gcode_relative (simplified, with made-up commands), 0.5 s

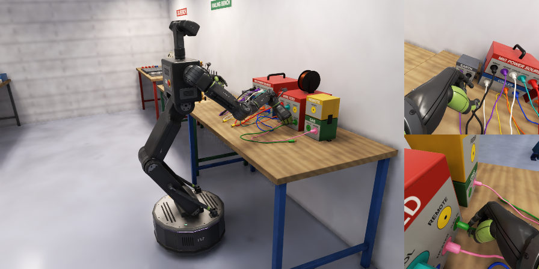R 636 -258 861, 53 14 -84, -1 -98 -18, 0, tips 10 38 124, 16 57 126, 6 44 69, -10 41 61, -21 40 56. L 459 352 1018, 42 -66 -62, -85 -53 -1, 19, tips 15 -23 124, 15 -70 126, 6 -43 74, -10 -40 66, -21 -39 60. Base. Camera -472 -1746 1457, 31 89 -34, 94 -34 -5

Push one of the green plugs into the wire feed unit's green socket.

T1 G91 G1 X-4.6 Y-2.1 Z1.0
T1 M100 (ring) 0.0 0.0 1.5
T2 G91 G1 X-0.1 Y-0.1 Z0.1 A0.0 B0.0 C0.0 S18.3
